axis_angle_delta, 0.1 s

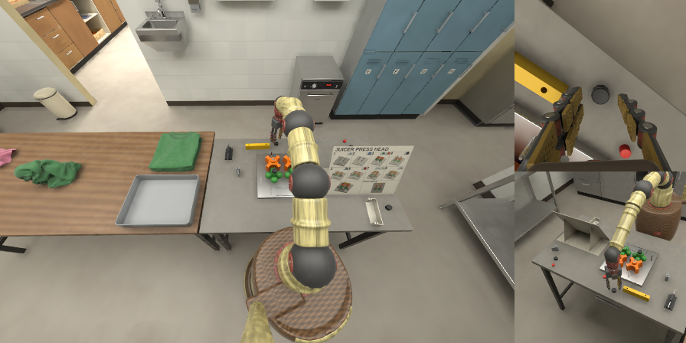R 785 -280 860, 0 1 -100, 32 -95 -1, 50. Base. Camera 47 161 1739, 51 -20 -84, -37 -93 0

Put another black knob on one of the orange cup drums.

position: -0.2 -0.1 -1.1; rotation: 0.01 0.01 1.00 10.5
base: 0.0 0.0 0.0
